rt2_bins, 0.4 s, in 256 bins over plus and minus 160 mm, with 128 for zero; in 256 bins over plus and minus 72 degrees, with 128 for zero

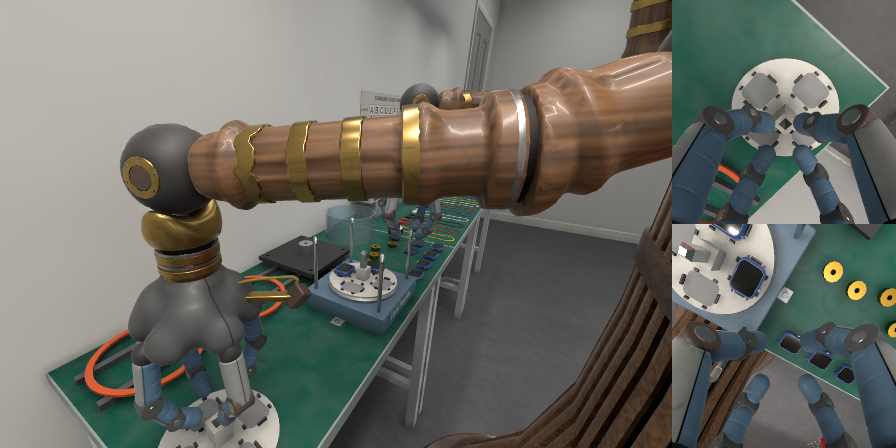R 390 -129 943, 1 1 -100, -22 -98 -1, 53, tips 0 -37 179, 37 0 179, 0 36 178, -37 0 179. L 433 392 872, 0 0 -100, -99 14 0, 34, tips 0 27 179, 27 0 179, 0 -27 179, -27 0 179. Camera 155 545 1205, 51 -79 -34, -84 -55 1

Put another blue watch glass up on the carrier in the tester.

0 110 103 75 128 129 79 186 128 128 128 128 128 128 128 128 128 128 128 128 128 128 128 128 128 128 210 128 128 128 128 128 128 128 128 128 128 128 128
